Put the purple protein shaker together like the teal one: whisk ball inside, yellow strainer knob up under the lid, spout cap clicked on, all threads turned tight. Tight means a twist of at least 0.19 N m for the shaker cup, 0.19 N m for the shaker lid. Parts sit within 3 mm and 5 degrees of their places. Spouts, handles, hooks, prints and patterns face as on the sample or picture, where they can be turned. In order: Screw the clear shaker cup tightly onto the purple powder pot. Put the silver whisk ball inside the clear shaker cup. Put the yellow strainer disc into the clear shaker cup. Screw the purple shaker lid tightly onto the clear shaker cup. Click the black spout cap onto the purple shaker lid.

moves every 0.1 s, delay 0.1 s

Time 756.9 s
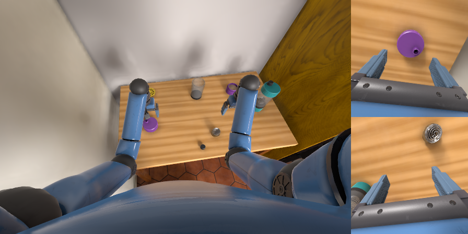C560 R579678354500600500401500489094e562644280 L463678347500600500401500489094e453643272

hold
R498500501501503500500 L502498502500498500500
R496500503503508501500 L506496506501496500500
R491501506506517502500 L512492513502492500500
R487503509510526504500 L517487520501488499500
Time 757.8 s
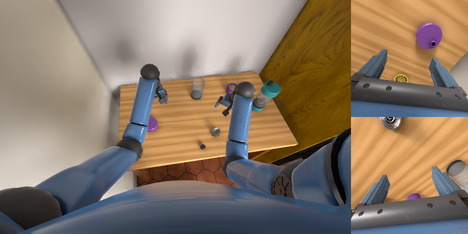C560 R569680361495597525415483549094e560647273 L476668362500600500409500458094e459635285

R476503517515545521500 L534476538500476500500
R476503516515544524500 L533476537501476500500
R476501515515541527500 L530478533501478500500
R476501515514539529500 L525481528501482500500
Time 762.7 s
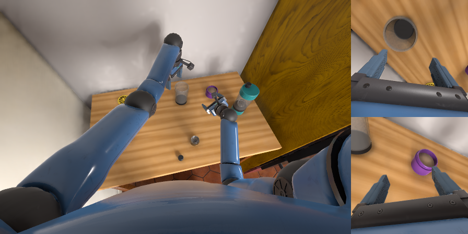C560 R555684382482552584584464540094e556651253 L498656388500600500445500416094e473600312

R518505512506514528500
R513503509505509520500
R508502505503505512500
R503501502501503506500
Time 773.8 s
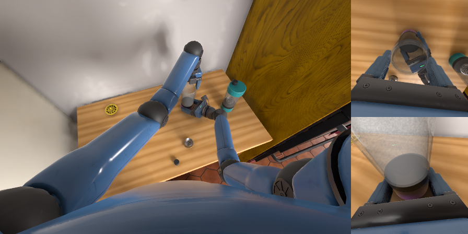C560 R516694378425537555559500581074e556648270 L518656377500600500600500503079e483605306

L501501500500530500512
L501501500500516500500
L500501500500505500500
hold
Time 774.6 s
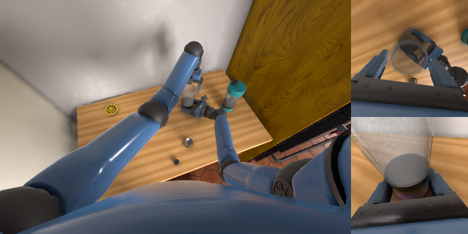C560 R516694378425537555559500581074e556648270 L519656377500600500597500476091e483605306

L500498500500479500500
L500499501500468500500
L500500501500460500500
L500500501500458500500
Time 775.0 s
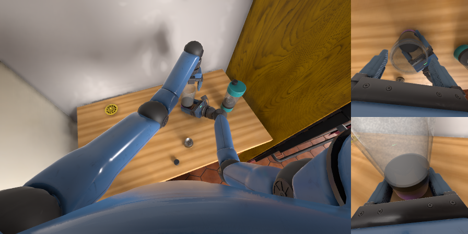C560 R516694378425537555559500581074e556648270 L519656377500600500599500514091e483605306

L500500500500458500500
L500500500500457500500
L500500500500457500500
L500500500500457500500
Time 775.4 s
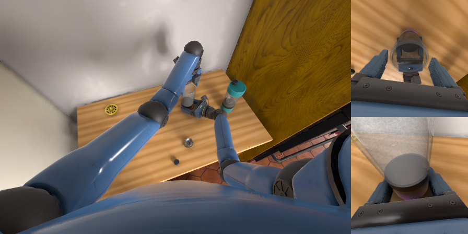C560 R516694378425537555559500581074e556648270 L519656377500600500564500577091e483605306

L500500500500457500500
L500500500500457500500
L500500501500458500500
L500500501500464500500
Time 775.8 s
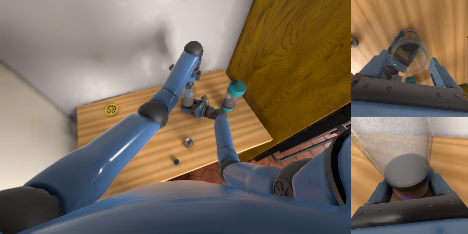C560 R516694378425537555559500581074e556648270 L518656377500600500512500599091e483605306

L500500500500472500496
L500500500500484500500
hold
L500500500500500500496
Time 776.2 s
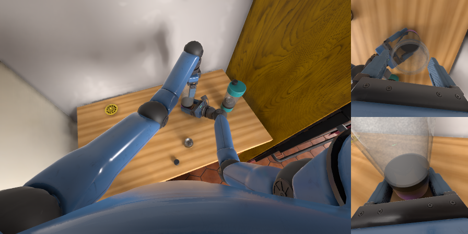C560 R516694378425537555559500581074e556648270 L518656377500600500478500597087e483605306

L500500500
L500500500500500500496
hold
L500500500500500500496
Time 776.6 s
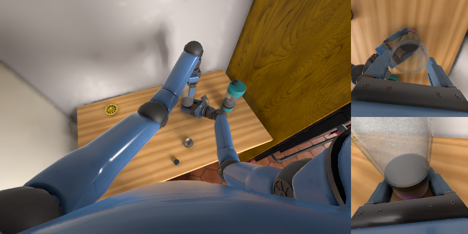C560 R516694378425537555559500581074e556648270 L518656377500600500478500597079e483605306

hold
L500500500500500500496
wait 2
L500500500499511500500
L500500500500522500500
L500500500500530500500
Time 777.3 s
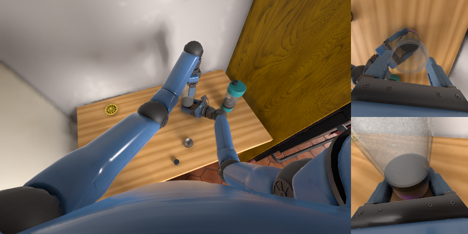C560 R516694378425537555559500581074e556648270 L518656377500600500489500599078e483605306

L501500500500534500500
L500500500500536500500
L500500500500536500500
L500500500500536500500
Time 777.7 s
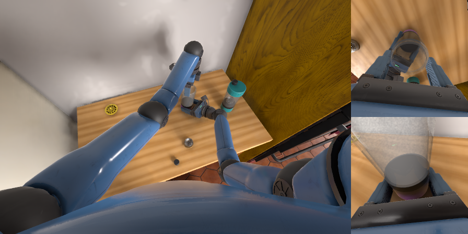C560 R516694378425537555559500581074e556648270 L518656377500600500540500592078e483605306

L500500501500536500500
L501500501500535500500
L501500500500532500500
L501500500500527500500
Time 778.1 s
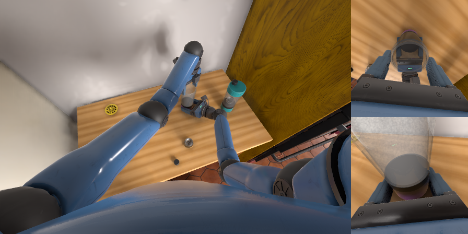C560 R516694378425537555559500581074e556648270 L518656377500600500578500563078e483604306

L500500500500522499500
L500500500500518499500
L500500501500514500500
L501500501500508500500
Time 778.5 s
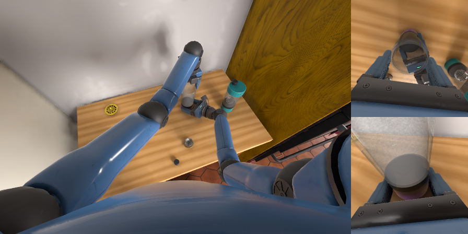C560 R516694378425537555559500580074e556648270 L518656377500600500595500532078e483605306

hold
hold
R499501500500499500500 L500500500500506500500
L500500500500511499500
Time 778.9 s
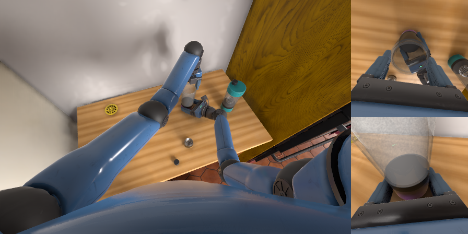C560 R516694379425537555560500580074e556648270 L518656377500600500597500525078e483604306

hold
L501500500500502500500
L501500500500501500500
hold
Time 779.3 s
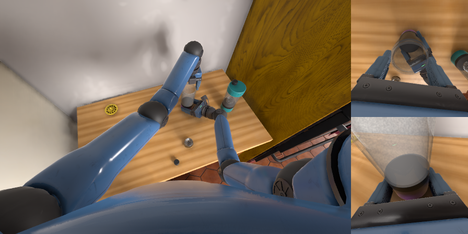C560 R516694378425537555559500580074e556648270 L518656377499600500599501516078e483605306

L500500500500501499500
L500500500500506499500
L500500500500511500500
L501500500500508500500
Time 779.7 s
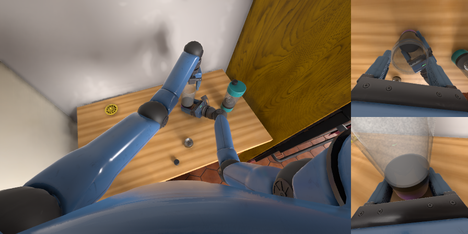C560 R516694378425537555559500580074e556648270 L518656377500600500600500510078e483605306

hold
hold
L500501500500507499500
L500501500500511499500
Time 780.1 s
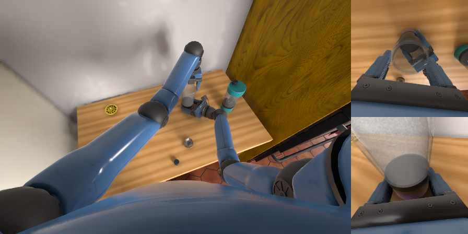C560 R516694379425536555559500580074e556648270 L518656377499600500600501505078e483605306

L500501500500508499500
hold
R499501499 L501500500
hold
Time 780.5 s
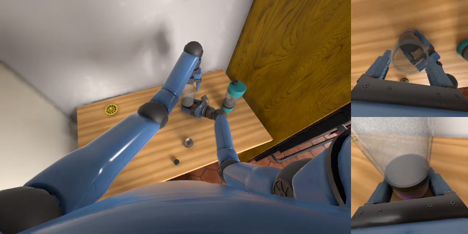C560 R516694379426537556560500580074e556648270 L518656377500600501600500495078e483605305

L501500500499502500500
L501500500499505500500
L500500500500509500500
L500501500500512499500
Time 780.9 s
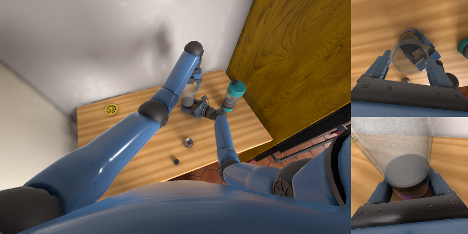C560 R516694379426536556560500580074e556649269 L518656377499600500600501490078e483605306

L500501500500512499500
R500499500500500500500 L500500500500496500500
hold
hold
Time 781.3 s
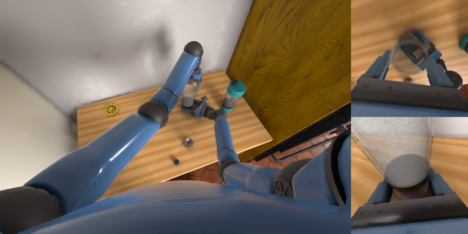C560 R516694378425536556560500580074e556648269 L518656377500600500599500488078e483605306

hold
hold
L500500499500505500500
L500500499500509500500
L500500499500508501500
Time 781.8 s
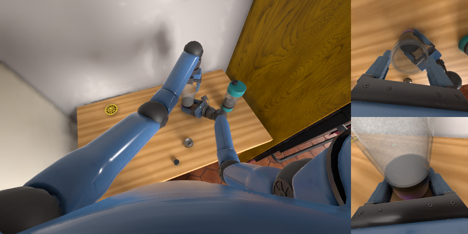C560 R516694378427537557561500579074e556649268 L518656377500600500599500485078e483605305

hold
L500500500500503500500
hold
R499499500500497500500 L500500500500503500512
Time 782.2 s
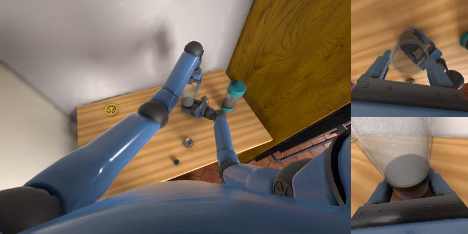C560 R516694379427537558562500578074e556649268 L518656377500600500598500481078e483605305

hold
hold
hold
hold
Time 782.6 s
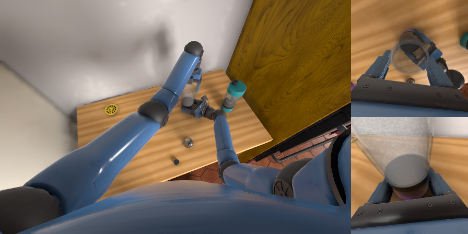C560 R516694378426537557561500579074e556649269 L518656377500600500598500481086e483605305

hold
L499499499
L499496499
L500492497
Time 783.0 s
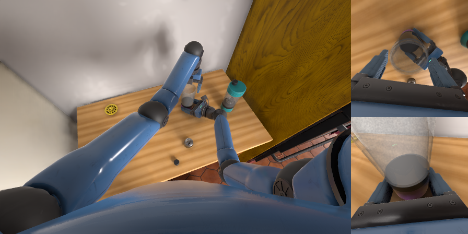C560 R516694379426537556560500580074e556648269 L518656377500600500598500479090e483605305

L500489491500499500500
L500488483501498500485
L500488475504497498500
L500489469506496496500
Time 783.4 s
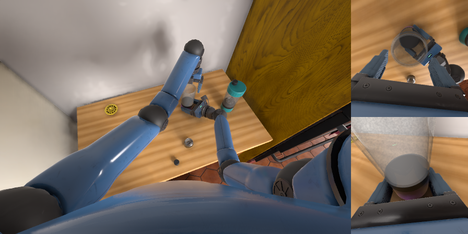C560 R516694378426537556560500580074e556648269 L518652373500600501598500480090e483609302

L500491465508495494500
R500499499 L500495461511493492500
L499499458511490490500
L499506455507484490500
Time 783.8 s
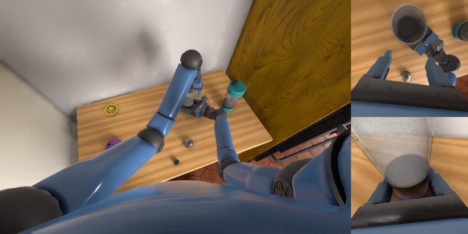C560 R516694378426537556560500580074e556648269 L519648356510598517599492490075e477632283

L500515453501477491500
L500526454494469493500
L501535457488463495500
L501540459486459497500
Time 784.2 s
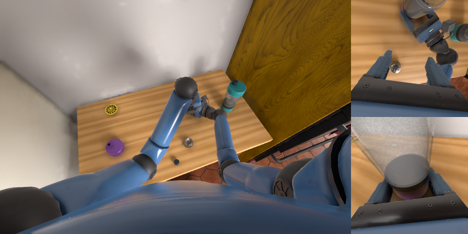C560 R516694379426537556560500580074e556648270 L519656336514597521594481529075e471642267

L500541460486458499500
L500536465488462501500
L500529471490468502500
L500521479493477503500
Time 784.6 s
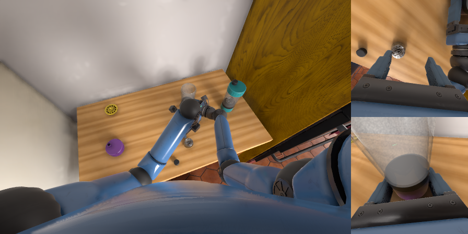C560 R516694378426537556560500580074e556648269 L519672321507599509565489575075e469645259

L500514486495485502500
L500507493498492501500
hold
hold
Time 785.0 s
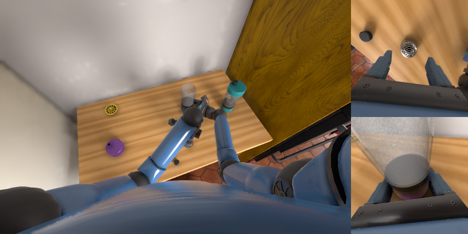C560 R516694378426537556560500580074e556648269 L519679315502600503543496590075e468646257

hold
hold
L500503500499500500487
L500507500499500501500
L501513500499500501500
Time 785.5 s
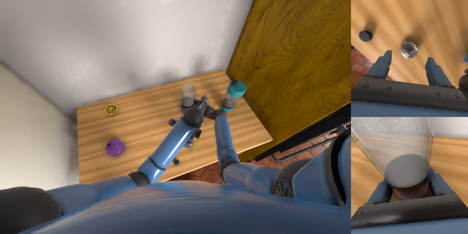C560 R516694378426537556560500580074e556648269 L519680315502600502543497590075e468646257

L501517500498500501500
L500519499
L501518500499500501500
L500517499
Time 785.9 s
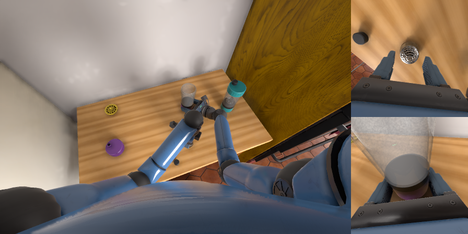C560 R516694378426537556560500580074e556648269 L520688315500600499544501590062e468646257

L500514499
L500511499
L500507500
hold
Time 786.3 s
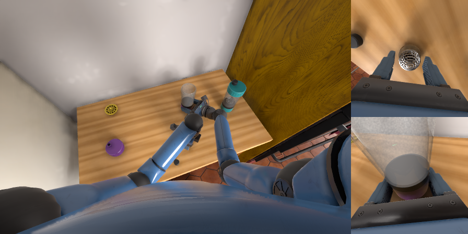C560 R516694378426537556560500580074e556648269 L520693315500600499544501590062e467647256

hold
L500499499500500500478
hold
hold
hold
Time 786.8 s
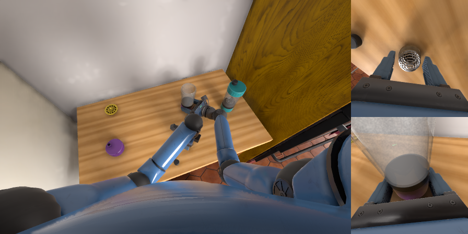C560 R516694378426537556560500580074e556648269 L520693315500600499544501590055e467647256

hold
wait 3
R500497499502500500500 L500497500
R500494499505500499500 L498493499501498499500
R500488498508500498500 L493487497504493498500
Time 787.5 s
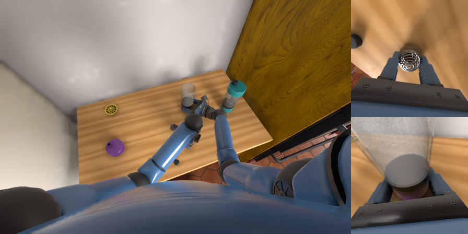C560 R516694378426536557560498580074e556649268 L520692315500600499543501590044e467647256

R499483497512500496500 L487482495507487497500
R498482497516500495500 L479475492511478495500
R498484497518500494500 L471471489515469491500
R499484496521500494500 L467469489517463486500
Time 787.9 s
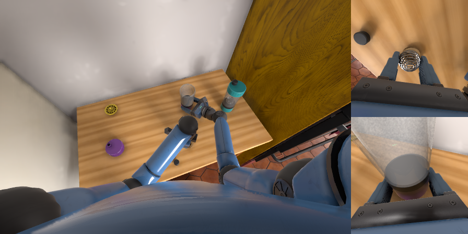C560 R516688378427530562559482578074e555650264 L514685313504599510524489596044e461649249

R499485496522500493500 L467468493518459481500
R499485496522500493500 L476467505518458477500
R499486497522500493500 L487466518517459473500
R499489497521499493500 L499466532516462469500
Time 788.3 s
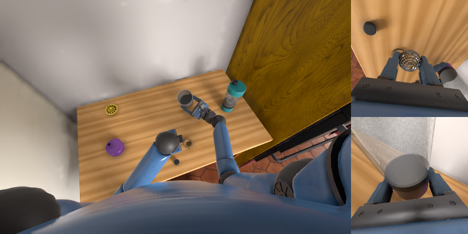C560 R516682376430515570556451567074e556651259 L501671311514590542460466585044e445651231

R500491498519499494500 L508467541515466467500
R500493499516500495500 L512470540512472469500
R500494499513500496500 L511475535509478473500
R499496498509500497500 L508482525507485480500
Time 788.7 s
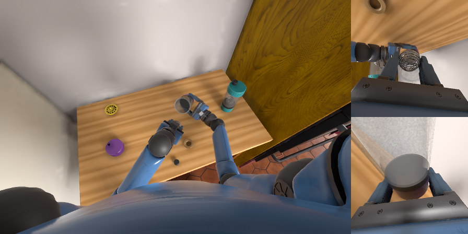C560 R515677375430500572550428548074e555651258 L503655328523566572410487541044e445651230

R499497498506500498500 L505488515505491487500
L503494507502496493500
hold
R500499500500500500500
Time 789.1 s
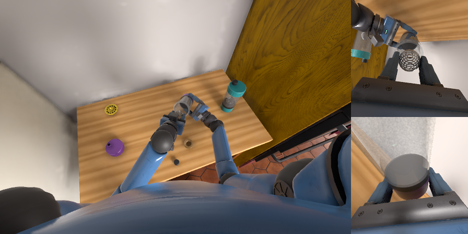C560 R515677375430496571548423542074e555651258 L505651334525557578404501529044e446651232

L500500499
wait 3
L500499499
hold
hold
L501501501
L501503503
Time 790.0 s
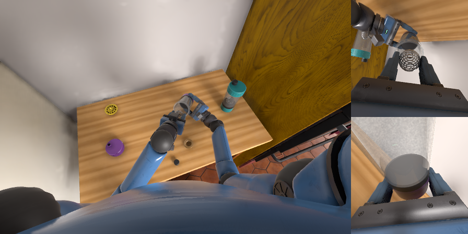C560 R515677375430496571548423542074e555651258 L505651334525558578404501530044e446651232

L502505506
L503507509
L503507510
L503507509501500501500
